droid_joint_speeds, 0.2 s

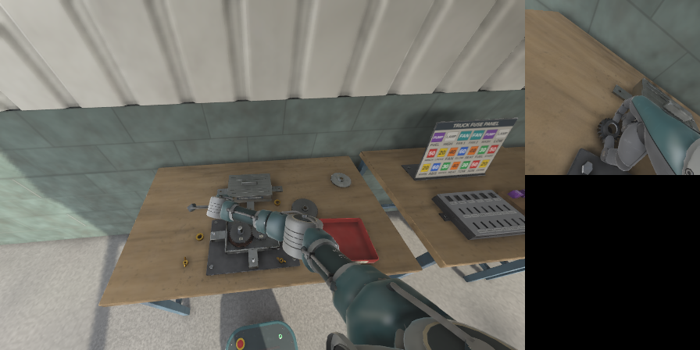R joints 47 0 -78 54 11 -55 77, 609 124 829, 2 8 -100, 100 -6 1, 15, tips 18 26 107, 18 66 108, 7 45 63, -10 43 55, -22 42 51. Torso joints 847. Base. Head -8 47. Camera 134 -11 1568, 67 -10 -73, -14 -99 0

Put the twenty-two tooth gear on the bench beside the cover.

[-0.02, -0.03, 0.00, -0.09, -0.02, 0.07, 0.00, 1.00, 0.000, 0.000, 0.000, 0.000, 0.000, 0.000, 0.000, 0.000, 0.000, 0.000, 0.000, 0.000, 0.000, 0.000, 0.000, 0.000, 0.000, 0.000, 0.00, 0.00, 0.00]
